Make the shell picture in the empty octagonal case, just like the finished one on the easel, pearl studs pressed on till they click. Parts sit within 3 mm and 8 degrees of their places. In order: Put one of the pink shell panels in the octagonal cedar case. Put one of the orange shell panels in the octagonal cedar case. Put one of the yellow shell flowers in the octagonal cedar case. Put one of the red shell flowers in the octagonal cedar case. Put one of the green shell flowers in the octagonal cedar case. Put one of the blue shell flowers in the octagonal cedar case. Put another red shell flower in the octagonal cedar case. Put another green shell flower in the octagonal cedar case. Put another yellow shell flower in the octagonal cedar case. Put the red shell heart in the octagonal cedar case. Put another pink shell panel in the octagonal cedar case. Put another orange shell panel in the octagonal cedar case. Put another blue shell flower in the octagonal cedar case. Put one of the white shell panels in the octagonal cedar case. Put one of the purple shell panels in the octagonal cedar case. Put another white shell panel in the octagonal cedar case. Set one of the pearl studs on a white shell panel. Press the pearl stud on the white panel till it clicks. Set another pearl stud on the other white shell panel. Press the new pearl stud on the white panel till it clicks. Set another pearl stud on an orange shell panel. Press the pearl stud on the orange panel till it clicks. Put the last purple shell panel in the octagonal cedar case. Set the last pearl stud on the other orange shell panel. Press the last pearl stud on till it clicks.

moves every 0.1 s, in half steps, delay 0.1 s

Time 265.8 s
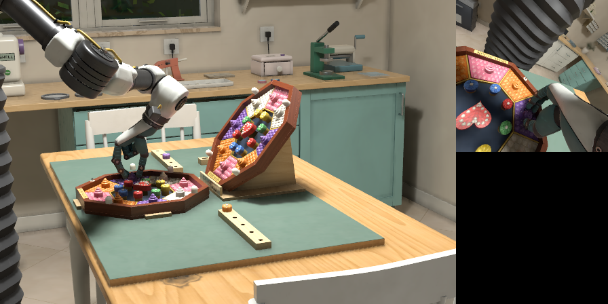C514 R434626710500600500401500514023t514527625i523565625m506566625r490543556l478542551e424553644

R493440539t500496500r500499504l501499504
R493458556500502500500m501501500r500497504l501499506
R493482556t501501500r500498504
R495496538l500499504
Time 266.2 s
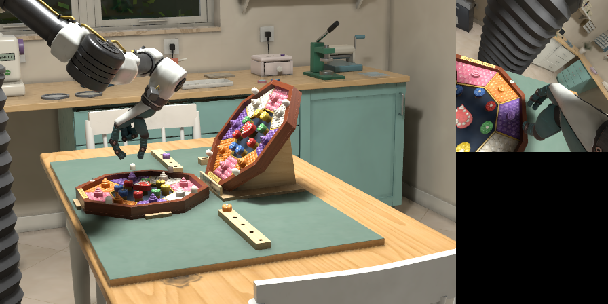C514 R433618719500600500401500516032t514523625i523570625m506570625r490540562l479540557e424555649

Rl500500502
R498498502r500500502
hold
Rr500501501
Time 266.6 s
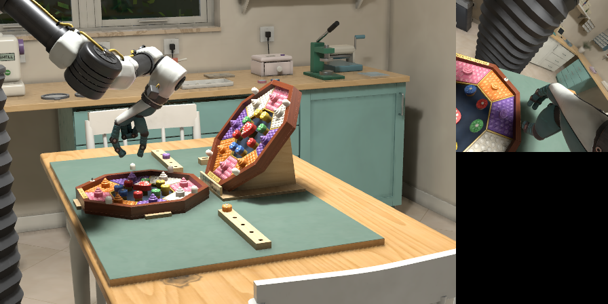C514 R433619721500600500401500516031t515524625i523570625m507570625r490539565l478539559e423556651

Rt500499500i500502501m500499500
Rt500491501i499510502m499492496
Rt500479501i496523501m498476477
Rt500470499i494530498m499476461r500500501
Rt500472497i496525496m499484460
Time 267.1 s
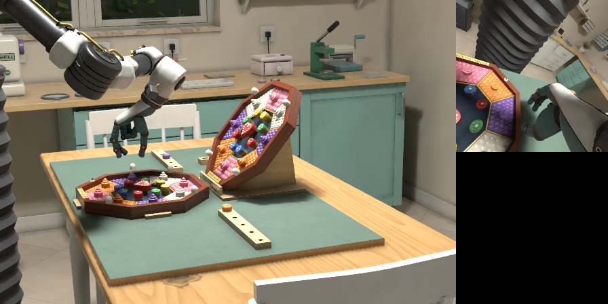C514 R433618721500600500401500516043t515511626i522586628m507553612r490540565l478540559e423557651

Ri497515497m500494475
Ri496506498m501499488
Rm501499494
Rm501500495
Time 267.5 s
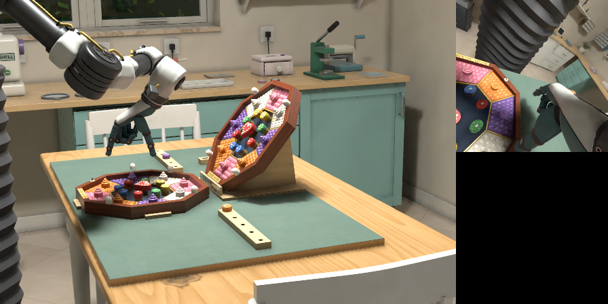C514 R433619721500600500401500516071t515488623i517606624m505543578r490540566l478540559e423557651

hold
hold
hold
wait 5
R495498522500502500500t500516502i500489501
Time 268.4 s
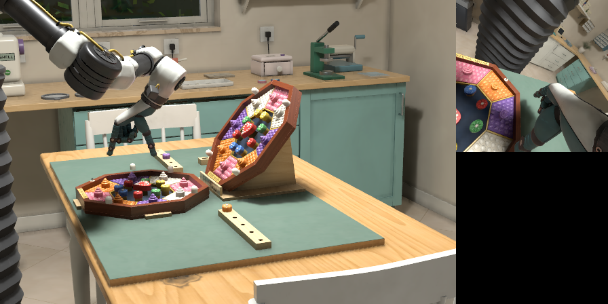C514 R433618721500600500401500516070t515488623i515603624m506543574r490540566l478540559e423557651

R494498546500504500500t500518502i500488501
R490498573500506500500t500516501i500488500
R488498589498506498500t500511500i500490500
R487498599500506498500t500512500i500488500
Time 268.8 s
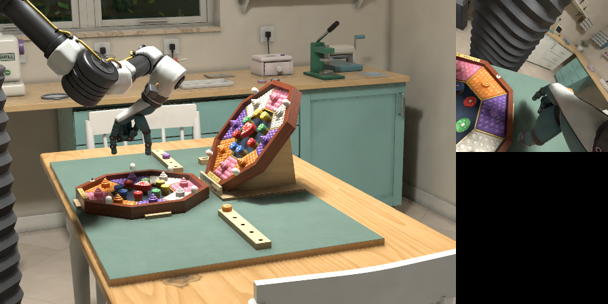C514 R432619731500600500402500519047t515505625i515591625m506543574r490540566l478540559e417566665

R487502597500506498500t500514500i500487500
R488520587500506500500t500511500i500489500
R490540575500504500500t500509500i500489500
R491548549500502498500t500500499i500496500r500500499
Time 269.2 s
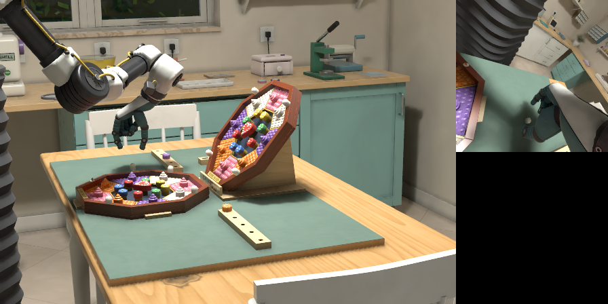C514 R430622750499600500403499523025t515519625i515576625m506543574r490540566l478540559e408571687

R495544524500502498500t501505499i501492499m500500498r500500498l501500499
R497526506t500499500i500498500m500501500r499500500l501499501
Rt500505499i500493499r500500499l501500500
Rt500501500i500501500r500500501l500500501
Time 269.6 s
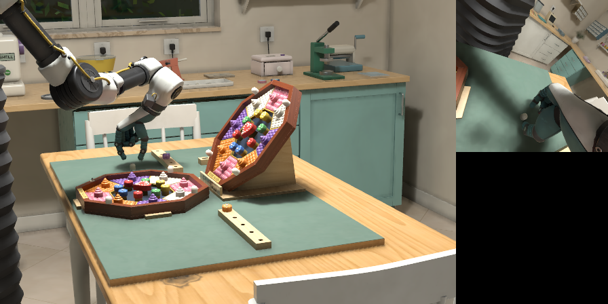C514 R429630755500600500403500524019t515522624i515570625m506543573r490540565l479539559e406571692

Rt500504500i500497500
Rt500498501i500502501m500500501
Rt500503500i500496500m500499500
R498500500t500504500i500495500m500500501
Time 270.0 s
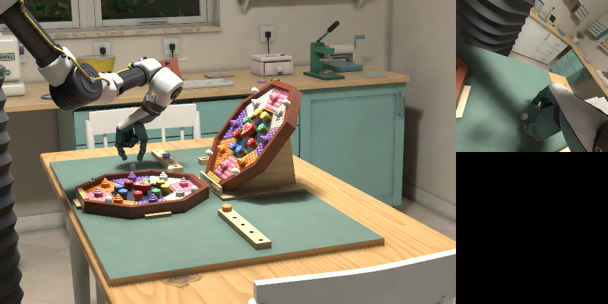C514 R429630755500600500403500524017t515524624i515568626m506544574r490540566l479539560e406571692

R498512500
R498526500t500504500i500495500
R498526500t499504500i500495500
R498518500i500495500
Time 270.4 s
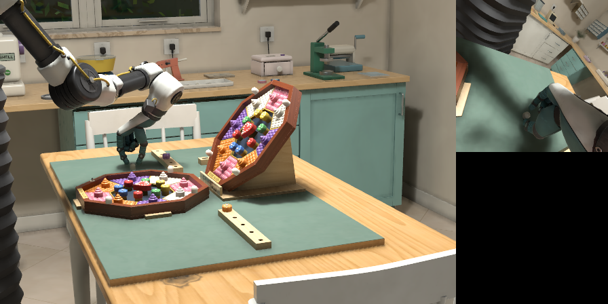C514 R429634755500600500403500524008t515529624i516562625m506544575r490540566l479539560e405571694

R500506500t500504500i501495500
R498500498t500504500i500495500
Rt501500500i500498500
Rt501504499i501494498m500500499r500500499l500500499
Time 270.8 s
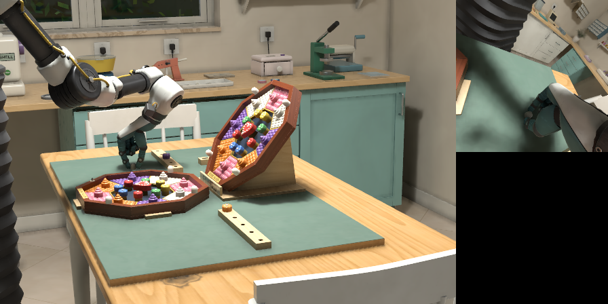C514 R429635755500600500403500524005t515531625i516558626m506544575r490540566l479539560e405571694

Rt501509497i502490496m500500497r500500497l500500497
Rt501512497i502489496l501500497
Rm500500497r500500497
R498492500t501512497m500500497r500500497l501501498
